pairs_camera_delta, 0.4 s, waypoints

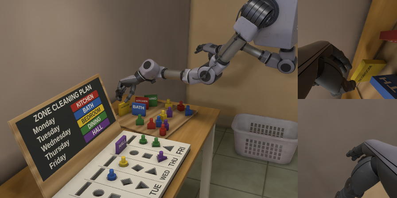R 343 -260 2038, -19 43 88, -69 -70 19, 96, tips 15 -12 123, 26 105 124, 5 106 125, -16 106 122, -40 102 103. L -135 2 1699, -35 93 -11, 79 23 -56, 26, tips 15 -26 124, 22 -67 125, 5 -67 125, -11 -40 66, -27 -38 59. Base. Camera 745, 0 -92 -38

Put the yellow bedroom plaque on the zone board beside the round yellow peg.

R: position x=+0 y=+0 z=+0 | L: position x=-1 y=+18 z=+8 rotation rx=+0.5 ry=+0.5 rz=+0.2 grip=-1 thumb thumb_x=+0 thumb_y=+0 thumb_z=+0 index index_x=+0 index_y=+1 index_z=+0 middle middle_x=+0 middle_y=+1 middle_z=+0 ring ring_x=+0 ring_y=+1 ring_z=+0 little little_x=+0 little_y=+0 little_z=+0 | base forward=+0 left=+0 turn_left=+0.0
